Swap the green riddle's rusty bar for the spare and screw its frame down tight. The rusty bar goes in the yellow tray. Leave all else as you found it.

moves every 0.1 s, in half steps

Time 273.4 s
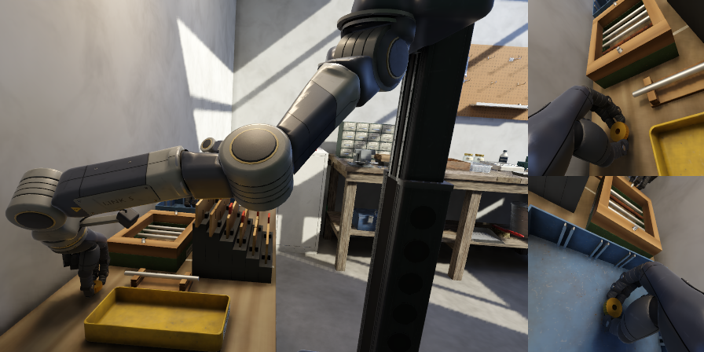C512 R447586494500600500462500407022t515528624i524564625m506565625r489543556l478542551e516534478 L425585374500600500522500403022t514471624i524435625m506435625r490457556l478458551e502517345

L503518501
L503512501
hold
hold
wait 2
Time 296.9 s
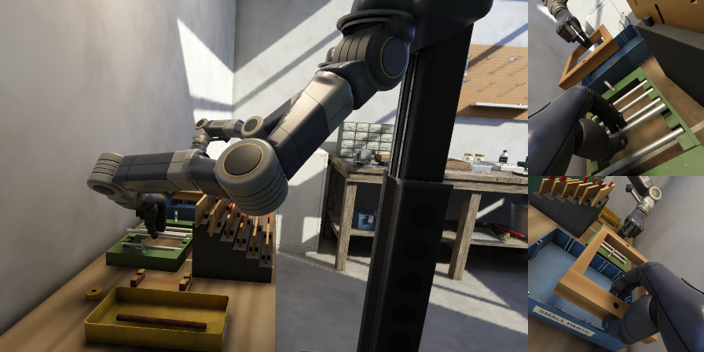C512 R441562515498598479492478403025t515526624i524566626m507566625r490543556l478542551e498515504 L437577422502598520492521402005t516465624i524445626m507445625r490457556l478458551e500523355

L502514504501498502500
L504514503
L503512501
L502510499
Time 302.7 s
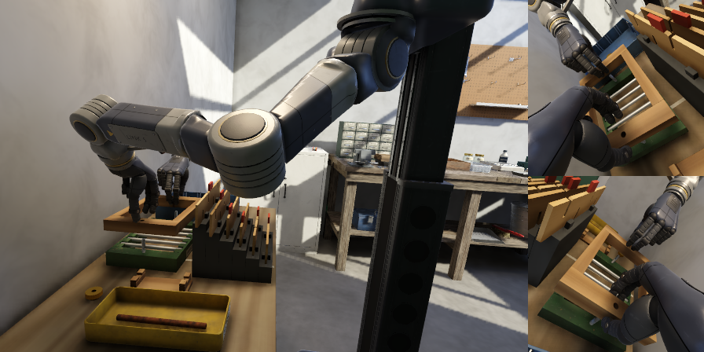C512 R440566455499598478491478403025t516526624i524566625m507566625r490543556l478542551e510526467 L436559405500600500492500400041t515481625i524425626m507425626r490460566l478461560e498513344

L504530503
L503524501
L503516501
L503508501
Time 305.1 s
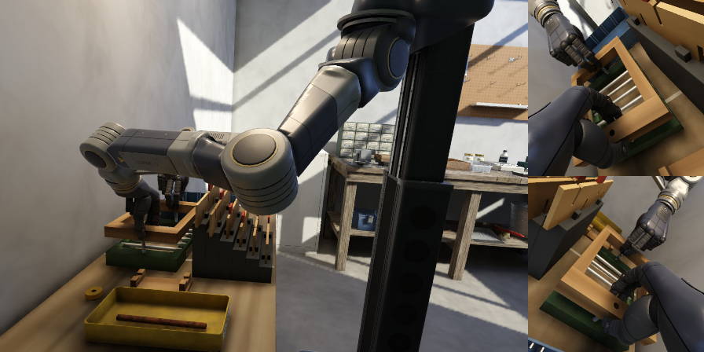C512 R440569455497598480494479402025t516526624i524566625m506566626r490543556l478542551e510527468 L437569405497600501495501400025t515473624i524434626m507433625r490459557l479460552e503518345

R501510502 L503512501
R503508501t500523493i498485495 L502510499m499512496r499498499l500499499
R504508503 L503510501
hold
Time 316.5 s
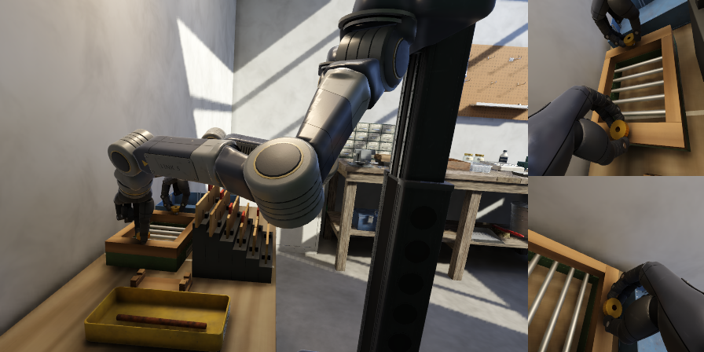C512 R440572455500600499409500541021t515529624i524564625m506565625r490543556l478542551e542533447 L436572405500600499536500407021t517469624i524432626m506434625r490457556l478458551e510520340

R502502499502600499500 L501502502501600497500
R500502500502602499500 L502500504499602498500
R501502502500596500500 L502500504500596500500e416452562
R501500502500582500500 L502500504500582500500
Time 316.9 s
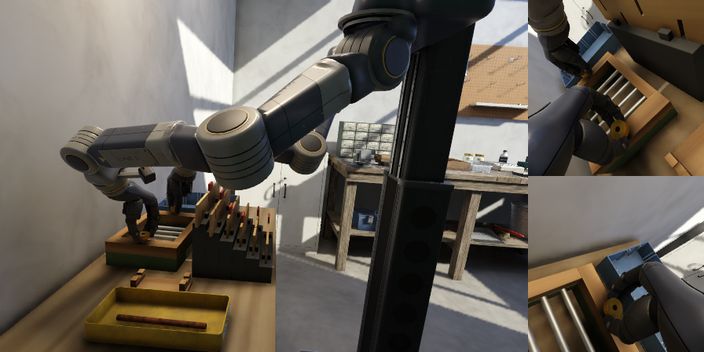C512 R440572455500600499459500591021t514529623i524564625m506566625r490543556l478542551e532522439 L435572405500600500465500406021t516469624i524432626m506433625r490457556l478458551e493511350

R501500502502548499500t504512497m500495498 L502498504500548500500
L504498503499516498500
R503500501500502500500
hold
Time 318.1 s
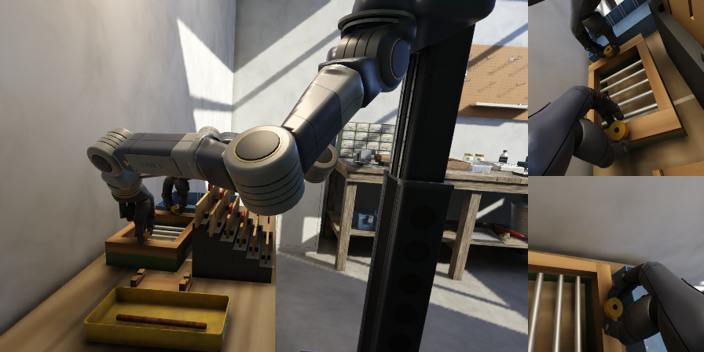C512 R440571455500600500414500550029t514525624i524568625m506569625r490543556l478542551e540529442 L436572405501600499526499403029t516473624i524428626m506430625r490457556l478458551e504517342

R501500506500408500500 L502498504500408500500t500503500r500503504l500501503
R502500504500410500500t501499500i500502500m500501500r500499504 L502498504500412500500t499503500m500499500r500503504e549526488
R501500502500412500500t501499500r500500504l501498503 L502500504500412500500r500501505l501502505
R503500501500410500500l501498503 L502500504500410500500r500500504l501501504
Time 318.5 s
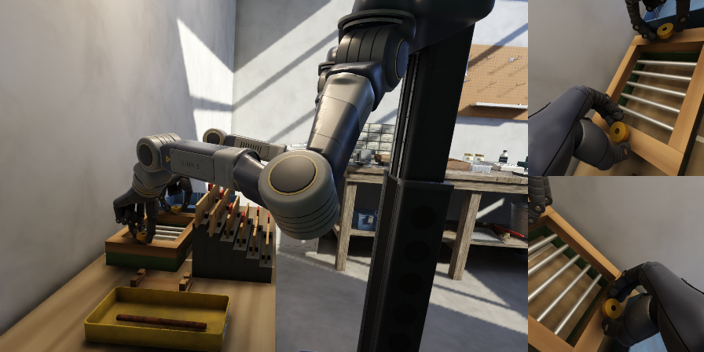C512 R440571455500600501401500485031t515524624i524570625m506570625r490541562l478539555e541535450 L436572406501600500580499440033t515477624i524428626m506429625r490460562l478460556e516524340

R503500501498406501500t500499500r500500503l501499503 L501498502500406500500r500500504l500500503
R504502503497402499500r500500502e433490527 L501498502498402501500i500501500l500500502
R502500504499398498500r500500502l500500502 L503500501498398501500r500500502
R500498500499396498500 L502500499497394499500
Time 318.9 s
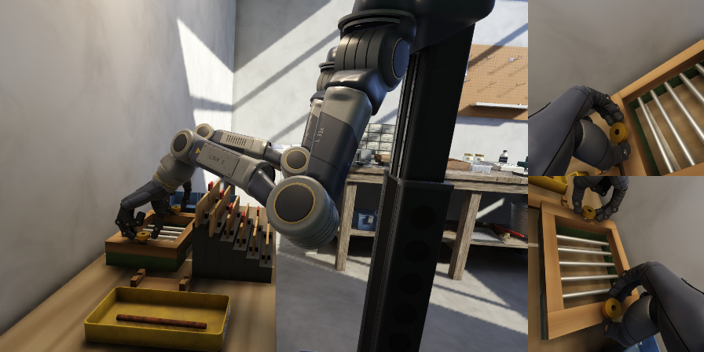C512 R440571455500600501438500422032t515523624i524571626m506570625r490541564l479539558e528534458 L436571406500600501599500511033t515477624i524429626m506429625r490460565l478461559e519535352

R501500502499396498500r500499501l500500502 L502502499497394499500l501500501e446504569
R502500504500396500500r500499501 L502502499497396499500
R502498504500396500500 L502500499497394499500
R504498503500400500500e414432543 L503498501497398499500e429476575
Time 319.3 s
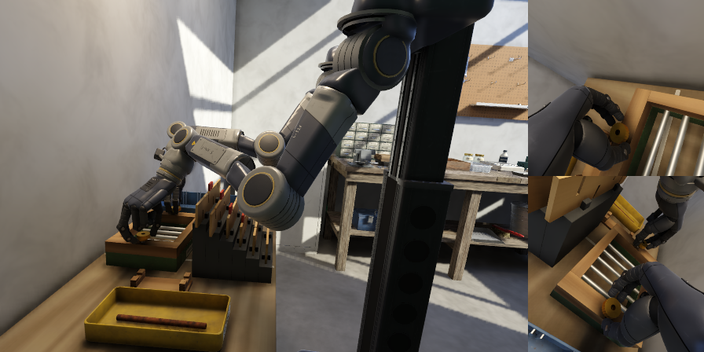C512 R439572455500600501512501401032t515523624i524571626m506570625r490540566l479539560e509525467 L436572406499600501562500579033t515477624i524429626m506429625r490460566l479461559e508534368

R503498501500408500500 L504498503499408498500
R502496499498428501500 L504498503499428498500
R505498502500462500500 L505498502499462498500
L504498500
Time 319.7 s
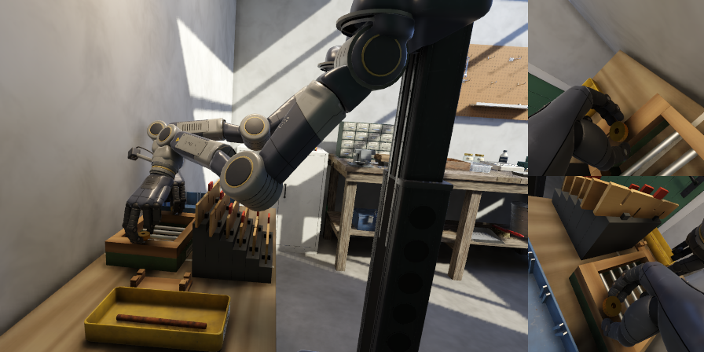C512 R439571456500600501553501415032t515523624i524571626m506570625r490540566l479539560e497513473 L436571406500600500523500597033t515477624i524429626m506429625r490460566l479461559e499530379

hold
R504498498
hold
hold
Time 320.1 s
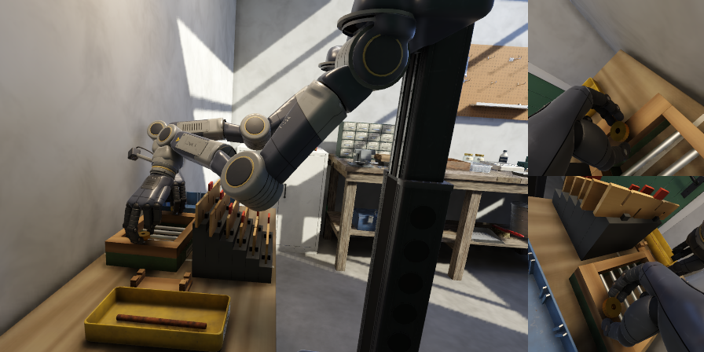C512 R439571456500600501553501415032t515523624i524571626m506570625r490540566l479539560e497513473 L436572406500600500523500597033t515477624i524429626m506429625r490460566l479461559e499530379

hold
hold
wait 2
R506498499t500505500i500495500m500496500 Lt500495501i500506500m500506501
Rt500509500 Lt500491501m500510501
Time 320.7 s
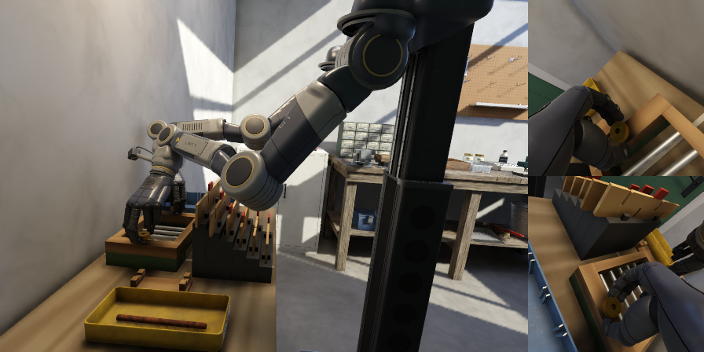C512 R439571456500600501553501415032t515523624i524570626m506570625r490540566l479539560e497513473 L436571406500600500524500597032t515477624i524429626m506429625r490460566l479461559e499530379

R504500500497502499500t500503500i500494500m500496500 L502498499t500496500i500507500m500505500
Rt500498500i500494500m500496500 L502498499500502500500i500502499
R503498501500502500500i500499500m500495500 Lt500493498i499504499m500504498
R503498501501506502500t501504499i499498499m500500499 L503500501500508500500t501487496i499506498m500506497r500500497l500500498
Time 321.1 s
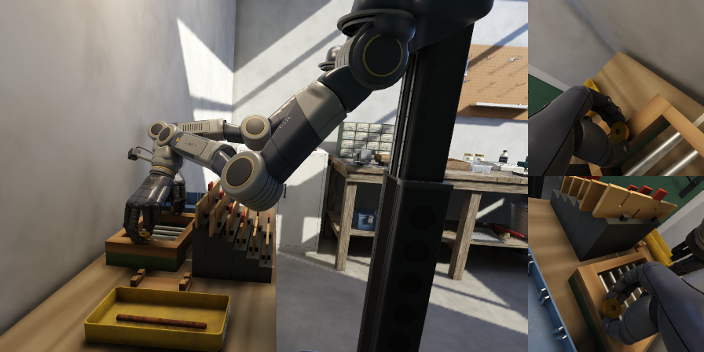C512 R440571455500600500552500414025t515525624i524565626m506565626r490540566l479539560e497513473 L436571406500600500524500597024t515473625i524434626m506434626r490460566l479461559e499530379

R503500501500536500500t501510498i499495498m500498498r500500498l500501498 L503498501500536500500t501484495i499508498m500508497
R503500501500568500500t501515497i499492498m500495498r500500497l501500497 L503498501500568500500t501487497i499506499m500506498r500500497l500500497e532518450
R504498500500588500500i499492498m500494498l501501497 L502498499501588502500t500490498r500500497
R504498498500600500500r500500497l501501497e576556455 L504498498501598502500r500500497l501499498e559520428
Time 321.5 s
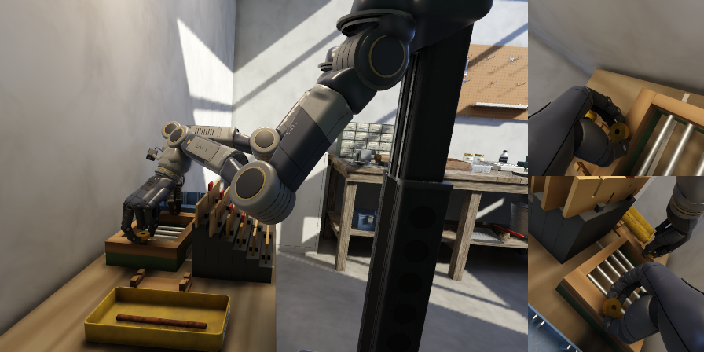C512 R440572455500600500519500402022t514528624i524564625m506565625r490540563l479539557e508524468 L436572406501600500557500582022t515472624i524435626m507434625r490460563l479461557e506534369

R504500498500602500500t503513497r500500497 L504498498500602500500t500489497i499505498m499505498r500500497l501499498
R504500498500602500500l500500498 L503500501500604500500t500488497r500500497l500499498e559506432
R503498501500604500500t504513497r500500497l500500498 L503500501500604500500t500487496i499506498m500506498l500500498
R503498501500604500500e585528469 L502498499500602500500t500486496i499507498r500499498l500500498e529478431
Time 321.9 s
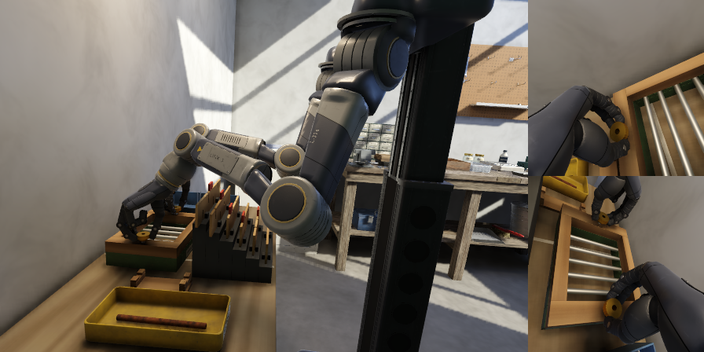C512 R440572455500600500444500417021t513528624i524564625m506565625r490540560l479540554e527534459 L436572406501600500598499518022t516472624i524435625m506435625r490460559l479459554e519535354

R504500498500600500500t505513497r500501497l500501498 L502498499501600502500t500485496i499508498m500507498r500499498l500499498
R504500498502598499500 L502498499502600499500
R502500499502594499500e547494463 L502500499502596499500r499499499l500499499
R502500499501592502500i498492498m500494498r499501499l500501499 L502500499502592499500t500486496
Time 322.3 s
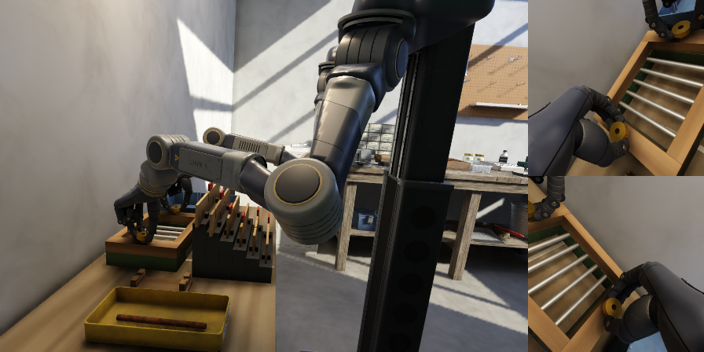C512 R440572455501600499401500487021t515528624i524565626m506565625r490541557l478541552e541536452 L436572405500600500579500438022t515471624i524435625m506434626r490459557l478458552e517525340

R503498496503590501500 L500498500500590500500
R501500497502590499500 L500498500499590498500m500508497r500498499l500500499
R501500497499592498500r500501499 L500498500499592498500
R503500496501596497500 L500498500502598499500
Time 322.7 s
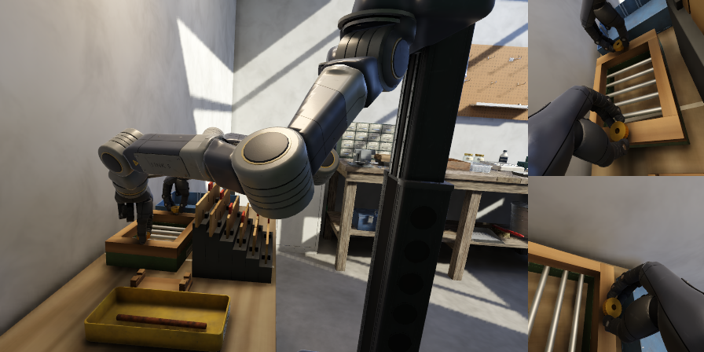C512 R440572455500600499416501554021t515528624i524565626m506565625r490542556l478542551e541530443 L436572405500600499522499402022t515471624i524434626m506435626r490457556l478458551e505517341

R501500497502598499500 L501498502502600499500
R501500497502592499500 L501498502500592500500e418454565
R501498497502572499500 L501496502500572500500
R502496499502538499500 L501496502500538500500
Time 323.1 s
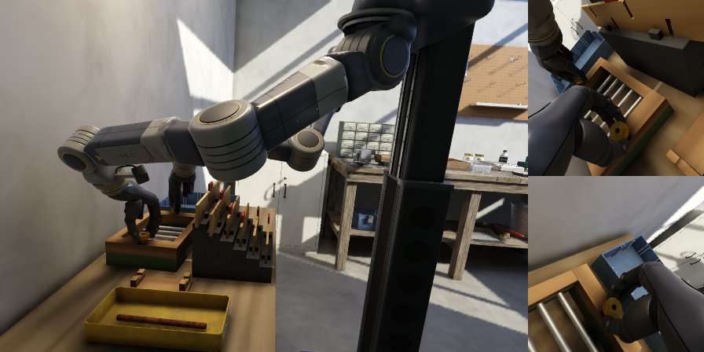C512 R440572455499600500467500594021t515529624i524565626m506565625r490543556l478542551e529519438 L436572405500600500457500410022t515471624i524434626m506435625r490457556l478458551e490508353

R502496499
hold
hold
Rt501508498i499495498m500497499 Lt499492498i499505499m500504499
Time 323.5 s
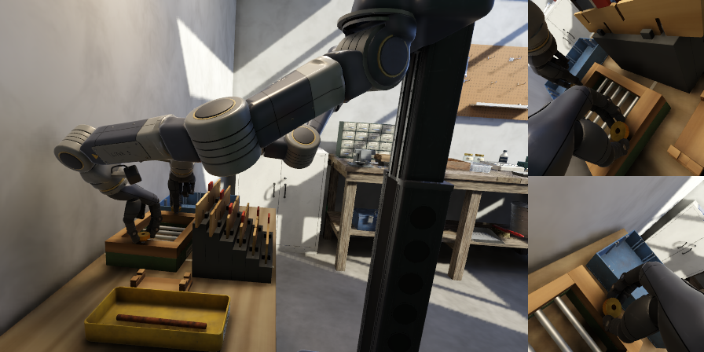C512 R440572455500600500471500596021t515528624i524565626m506565625r490543556l478542551e527518438 L436572405500600500453500412022t516471624i524434626m506435625r490457556l478458551e489508354

R502498499500494500500t500501500i500499500m500499500 L503498501500494500500t500499500i500501500m500501500
R502500499500464500500t500499500i500501500m500501500e528516498 L503498501500464500500t500501500i500499500m500499500
R503500501499432498500t500497500i500502500m500502500 L503500501498432501500t500502500i500498500m500498500
R504500500499410498500t500497500i500504500m500503500 L504500500498412501500t500503500i500496500m500496500e569536441
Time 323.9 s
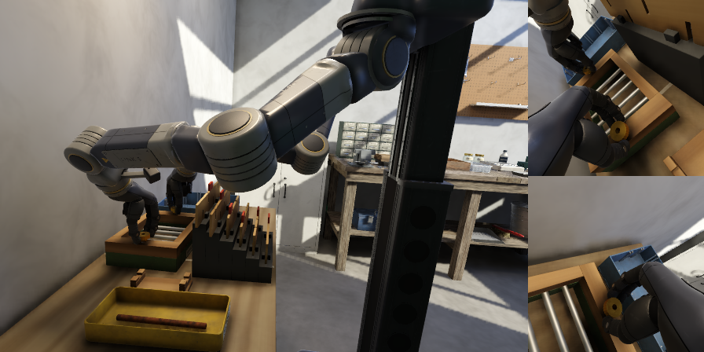C512 R440572455501600500447500585026t515527624i524567626m506567625r490543556l478542551e534522438 L436572405500600500478500403026t515473624i524433626m506433626r490457556l478458551e495512348

R503498501498400501500t500496500i500504500m500503500 L504498500500402500500t500504500i500496500m500496500
R502498504499402503500m500503500 L504498503500402500500
R503498505501408502500m500502499 L504498505500406500500r500501501l500500501e559526470
R503500505500410500500m500500499r500500503l501498503 L503498505500410500500r500502504l500501504
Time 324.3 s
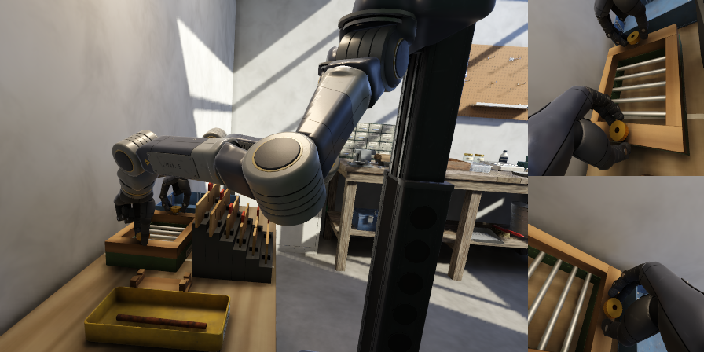C512 R440571455500600500404500528033t515523624i524571626m506571625r490543556l478542551e543532445 L436572405500600499548499412033t515477624i524429626m506429626r490457556l478458551e510519338

R502500504500412500500m500499500r500499504l500499503 L502498504500414500500r500501503l500501503
R503500501500412500500m500500501r500498507l500498505 L502498504500412500500m500500499r500501506l501502505
R503500501500408500500r500499504l500499503e454504533 L501498502500408500500l500500503
R504502503499404498500i500500499r500500503 L500498500501406502500i500501500l500500503
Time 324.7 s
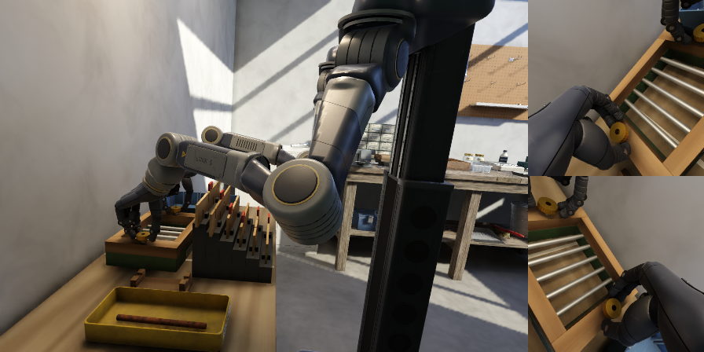C512 R440571455500600501412500453033t515523624i524571626m506571625r490541562l478540556e537536454 L436571406500600501595500470033t515477624i524429626m506429625r490459563l478460556e517527342

R503500501497402499500r500500502l501500502 L502500499498400501500r500500502l500500502
R501500502497398499500r500500502e413472530 L502502499497396499500r500500502
R501500502499396498500r500500502 L501500502497394499500r500500502
R501498502500396500500l500500502 L503500501497394499500l501500501e437496574
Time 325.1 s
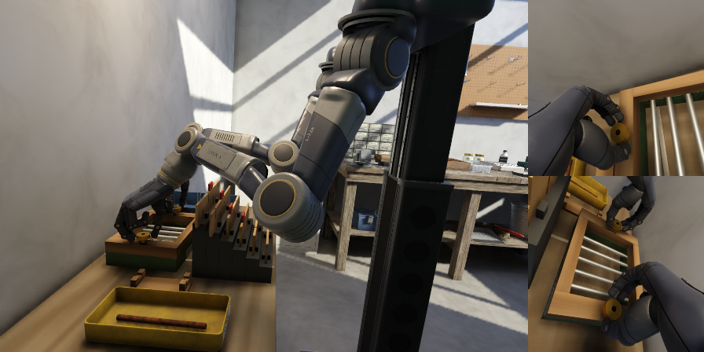C512 R440572455500600501470501405033t515523624i524571625m506571625r490541565l479540558e519530461 L436572406500600501589500546033t515477624i524430626m506429625r490459565l478460558e514535358

R502498504500396500500r500499501 L503502501497396499500r500501501
R504498503500398500500r500499501 L502500499497398499500
R504498503500406500500 L504498500499406498500l500501501e439474573
R503498501500422500500 L505498502499420498500
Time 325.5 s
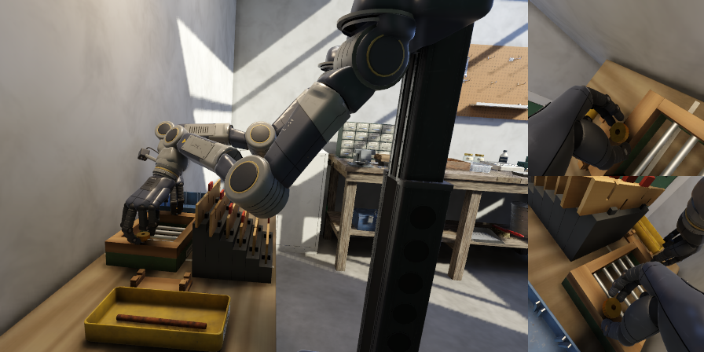C512 R439572455500600500542501409033t515523624i524571625m506571625r490540566l478539560e502518471 L436572406500600500535500594033t515477624i524430626m506429625r490460566l479461559e501531374

R503498501500456500500 L504498503500454500500
L504498503500486500500
hold
hold
